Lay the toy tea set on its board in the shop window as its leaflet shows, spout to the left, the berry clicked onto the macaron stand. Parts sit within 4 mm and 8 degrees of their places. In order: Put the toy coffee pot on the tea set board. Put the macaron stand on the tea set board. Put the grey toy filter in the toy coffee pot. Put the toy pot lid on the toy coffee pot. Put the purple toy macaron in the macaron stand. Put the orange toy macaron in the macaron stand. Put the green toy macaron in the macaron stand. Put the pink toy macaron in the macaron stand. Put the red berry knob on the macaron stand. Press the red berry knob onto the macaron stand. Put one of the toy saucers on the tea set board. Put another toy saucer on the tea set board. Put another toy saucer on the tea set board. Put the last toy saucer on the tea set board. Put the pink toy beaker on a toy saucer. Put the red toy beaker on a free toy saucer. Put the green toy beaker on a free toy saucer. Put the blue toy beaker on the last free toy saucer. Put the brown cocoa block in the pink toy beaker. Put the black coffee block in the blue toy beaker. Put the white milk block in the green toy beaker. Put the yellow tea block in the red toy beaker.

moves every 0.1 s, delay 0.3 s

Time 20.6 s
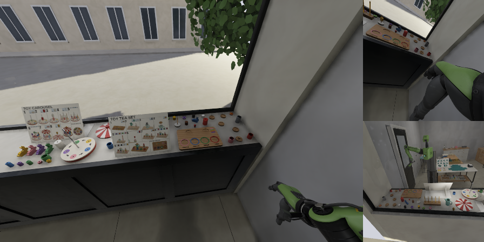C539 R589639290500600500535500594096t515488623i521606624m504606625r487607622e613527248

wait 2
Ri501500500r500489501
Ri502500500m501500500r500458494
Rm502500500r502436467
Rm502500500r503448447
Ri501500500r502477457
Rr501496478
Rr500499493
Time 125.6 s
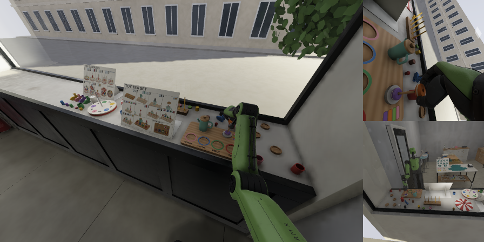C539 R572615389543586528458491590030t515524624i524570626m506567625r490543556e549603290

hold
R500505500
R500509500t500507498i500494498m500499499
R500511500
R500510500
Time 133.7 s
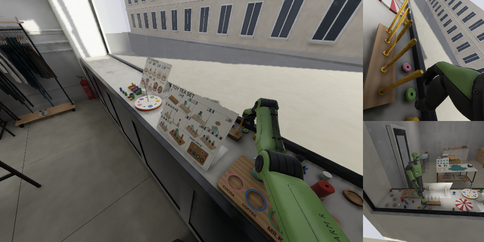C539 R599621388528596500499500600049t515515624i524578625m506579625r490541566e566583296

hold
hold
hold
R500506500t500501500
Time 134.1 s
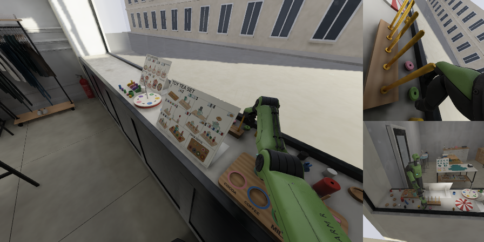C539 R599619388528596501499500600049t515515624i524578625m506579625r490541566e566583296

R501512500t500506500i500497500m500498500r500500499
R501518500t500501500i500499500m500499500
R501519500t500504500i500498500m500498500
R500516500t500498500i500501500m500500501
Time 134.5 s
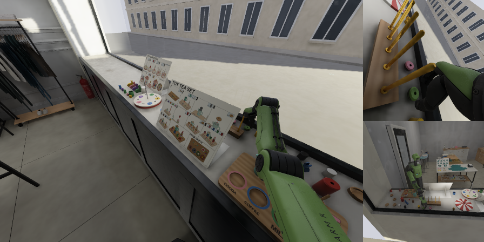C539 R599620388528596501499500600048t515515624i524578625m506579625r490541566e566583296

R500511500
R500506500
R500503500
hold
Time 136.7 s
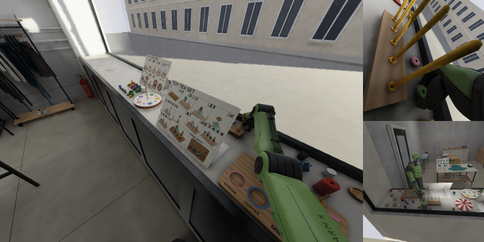C539 R599628389528596501499499600036t515519624i523568626m506572625r490541566e566585295

R501489497t501512498i499491498m500494499r500500497
R504477492500502500500t501510498m500495499r500500497
R507468481500503500500t501509499i500493499m500497499
R511467468500505500500m500497499r500500497
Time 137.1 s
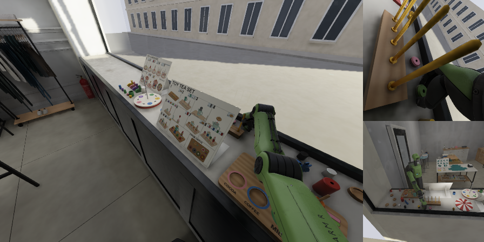C539 R599628388528596500499500600032t515522624i523568626m506569625r490541563e566585295

R515471457500507500500t501511498i499493498m500496499
R518475452499509500500t502512498r500501497
R518476450499511501500t502514497i498492497m500495498
R518475449499512501500i499492498r500501498
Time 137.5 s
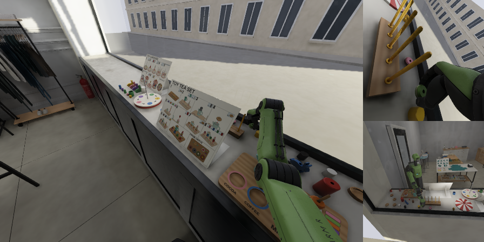C539 R602617381528596500503499600032t515521624i524567626m506569625r490541560e567592292

R519475449499513500500r500501499
R518477453499512500500r500501499
R516480458499511500500
R513485466499510500500
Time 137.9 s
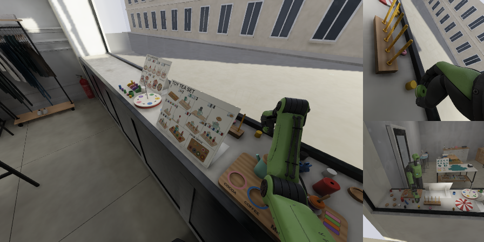C539 R609605358527596495519499598031t515522624i524567625m506569625r490542557e574603282

R510488475499508500500
R506492485499505500500
R503496493t502509498i498493498m500497499
hold
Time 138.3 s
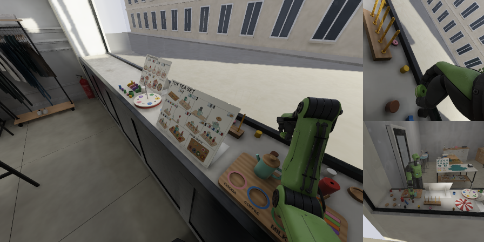C539 R614598344526596492532499595031t515522624i524567626m506569625r490543556e579604278

hold
Ri499494499
B500500497
B500500488
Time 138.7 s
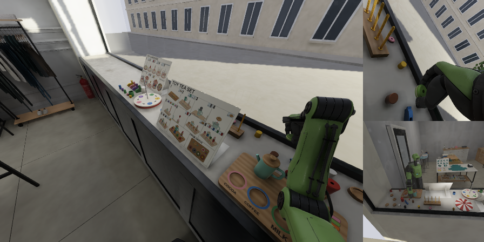C539 R616596340526596490537500593032t515521624i524567625m506569625r490543556e582604277

B500500475
R501500499 B500500461
B500500449
B500500439
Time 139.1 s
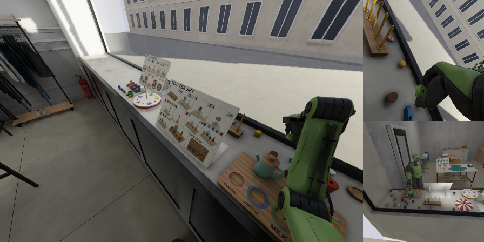C539 R616596339526596490537500593032t516521624i524567626m506569625r490543556e582604276

R500500500 B500500431
B501500425
R500500499t500509498 B501500421
R500500499500501500500 B501500419
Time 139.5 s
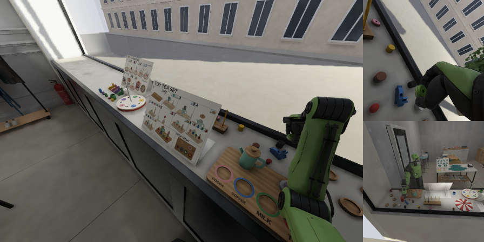C539 R616596339526596490537500593032t516521624i524567626m506569625r490543556e583604274

B501500421
B501500426
B501500432
B501500440
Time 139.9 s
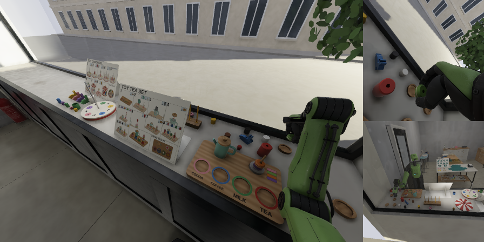C539 R616597339526596489537500593032t515521624i524567626m506569625r490543556e582604276

B501500450
R499499501 B501500462
B500500476
B500500490
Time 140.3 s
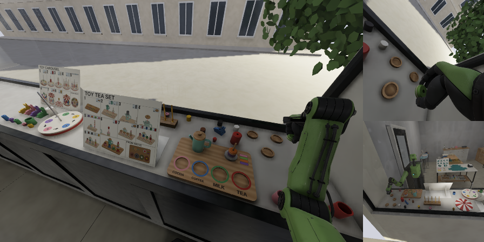C539 R616596339525596490537500593032t515521624i524567626m506569625r490543556e582604276

R499500501500499500500 B496500505
B488500521
R499500500 B477500539
R498498498 B468499557
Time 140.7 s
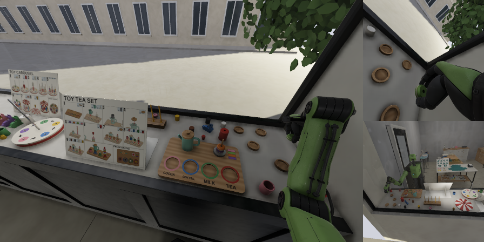C539 R616596339525596490537500593032t515521624i524567626m506569625r490543556e582603277

B461497572
R498499500 B457496580
R499500501 B454496582
B454496578
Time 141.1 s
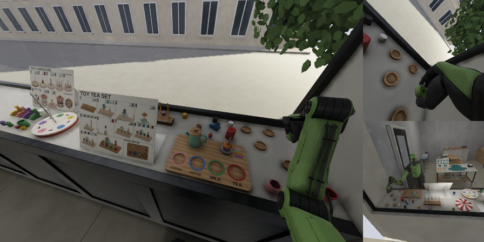C539 R615596340525596490536500593032t515521624i524567626m506569625r490543556e579603277

B457496574
B462497565
B470497552
R502501501 B479498536
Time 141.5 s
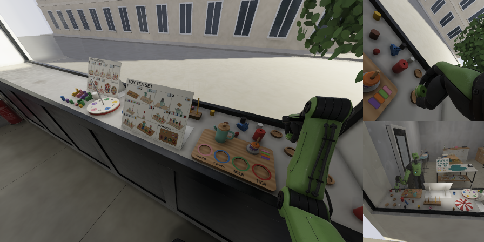C539 R615596340525596490536500593032t515521624i524567626m506569625r490543556e581603277

B489498518
R502501501
R502501500
hold
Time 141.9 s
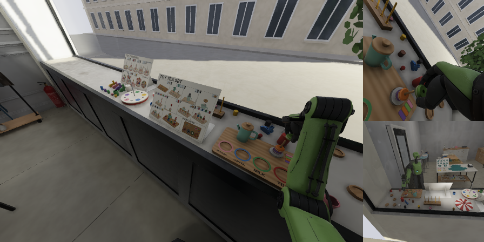C539 R616596340526596490536500593032t515521624i524567626m506569625r490543556e582604277

hold
hold
hold
hold
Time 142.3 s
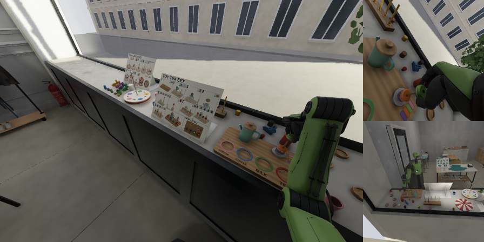C539 R616596340526596490537500593032t515521624i524567626m506569625r490543556e581603276

R500505502 B500500500
R499509502
R499510502
R500509501
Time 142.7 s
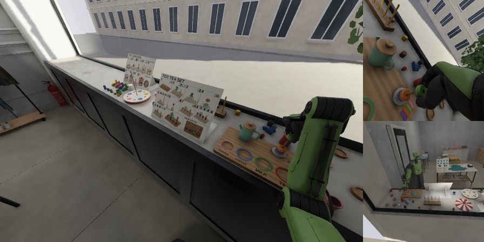C539 R616596340526596490537500593032t515521624i524567626m506569625r490543556e582604277

R500510500
R500513500
R500518500
R500521500
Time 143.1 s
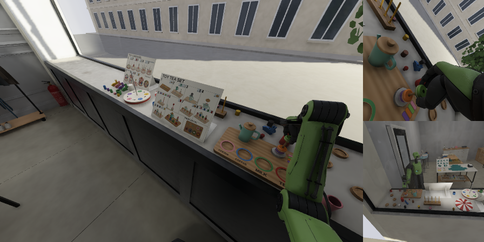C539 R616600340525596490536500593032t515521624i524567626m506569625r490543556e581605276

R500520500
R500517500
R499510500
hold
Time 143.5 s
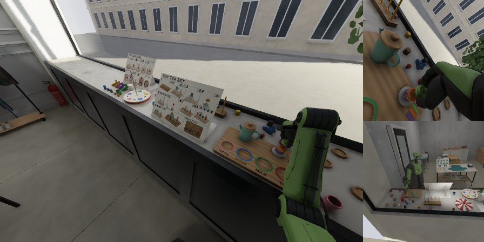C539 R616607340525596490537500593032t515521624i524567626m506569625r490543556e580610273

R500500500
hold
R500500500500500500500
hold
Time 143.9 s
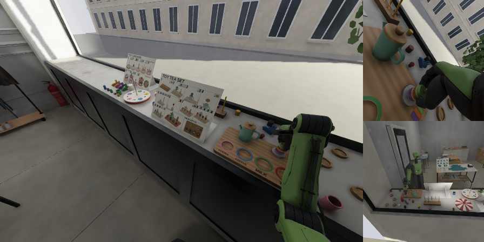C539 R616612341526596490537500593032t515521624i524567626m506569625r490543556e579612271

Rt501505500i500497499m500499500
Rt501500500i500499500m500499500
Rt500499500i500502500m500502500
Rt500498500i500503500m500503500
Rt500497500i500504500m500504500
Rt500495500i500509500m500506500r500499502
Rt500497500m500505500r500499505
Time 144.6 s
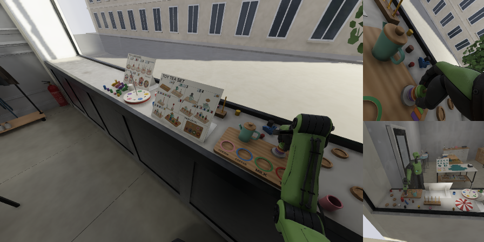C539 R616612341526596490537500593034t515519624i524568626m506569625r490543556e579612271

Rt500499500r500498508
Rm500502500
Rr500499505
hold
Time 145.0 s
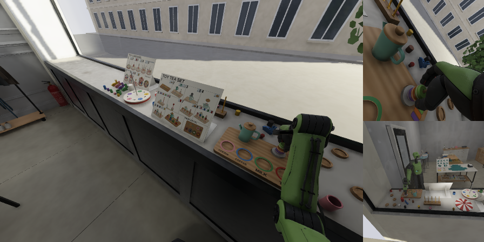C539 R616612341526596490537500593046t515515624i524577626m506576625r490542559e579612271

hold
R500494500r500500501
R500486500
R503478499501501499500
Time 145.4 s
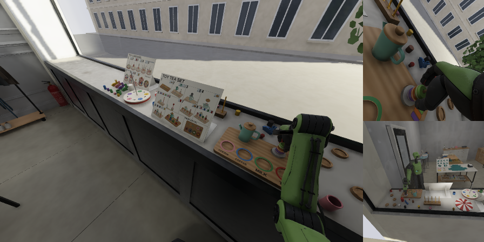C539 R616612341525596490537500593047t515516624i524578626m506577625r490540565e579612271

R508474496502503498500
R518481492505506497500
R529497488508509495500
R537510483510511493500
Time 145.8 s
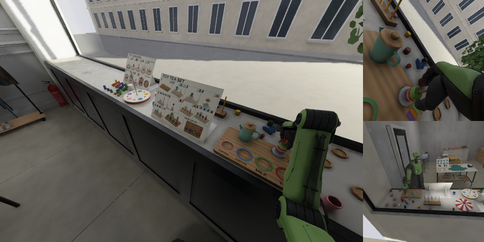C539 R617605340526596490537499593047t515516624i524578626m506577625r490540566e580610272

R539512480512511491500
R537509479512509490500
R533506478513508489500
R529503478513506489500
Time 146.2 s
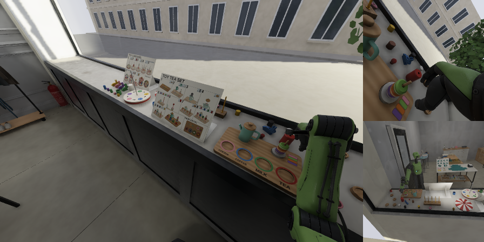C539 R631605334535594499550482585047t515516624i524578626m506577625r490540566e588612262

R526500478513503488500
R521496480513500488500
R515494482514497489500
R510493483513494489500
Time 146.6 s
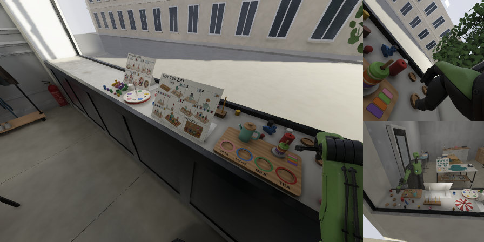C539 R643606327547587510553462576047t515516624i524578626m506577625r490540566e594616248

R509494483511492490500
R513496483509490491500
R519499483506489493500
R528500481502489494500
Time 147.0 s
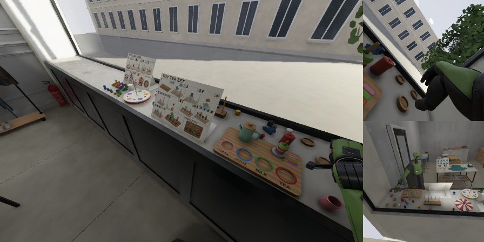C539 R649603320560575529541441569047t515516624i524578626m506577625r490540566e601615226

R537498479499490495500
R540494478496490496500
R538489480495490498500
R532483484493489499500
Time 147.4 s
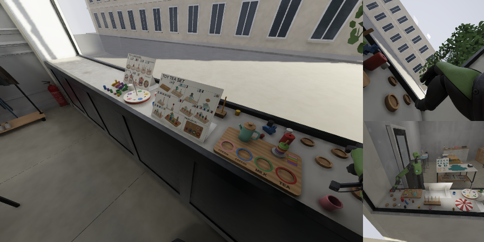C539 R659602313562566543524433570047t515516624i524578626m506577625r490540566e611600205

R526479489491488501500
R518477494490487502500
R510477500489488504500
R504479504489489504500
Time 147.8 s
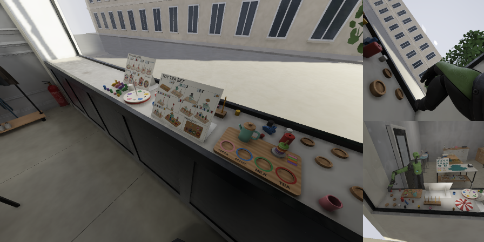C539 R674597305557568546511438578047t515516624i524578626m506577625r490540566e619571196

R500481506490491504500
R498485506492493504500
R497490505494496503500
R498494504496498502500
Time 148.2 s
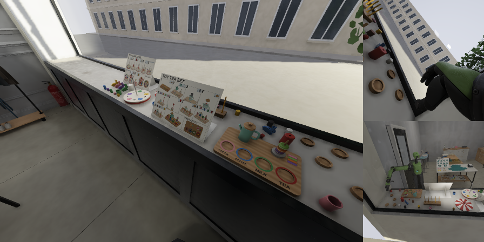C539 R677589305546577544500451587047t515516624i524578626m506577625r490540566e621545202

hold
hold
hold
hold
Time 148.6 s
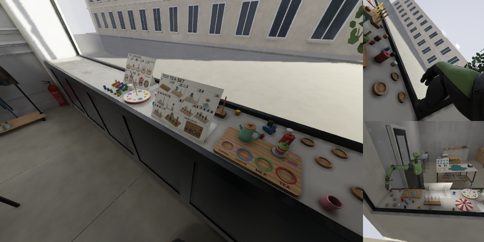C539 R676585307540582540497458591047t515516624i524578626m506577625r490540566e620534209

B500500504
B500500517
B500500535
R498500502 B500500551
R497500503 B500500562
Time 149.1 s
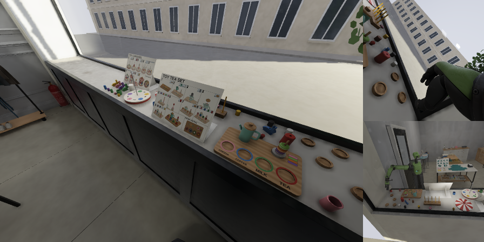C539 R676585307540582540497457590047t515516624i524578626m506577625r490540566e620534208

B500500568
B500500568
B500500561
B500500548
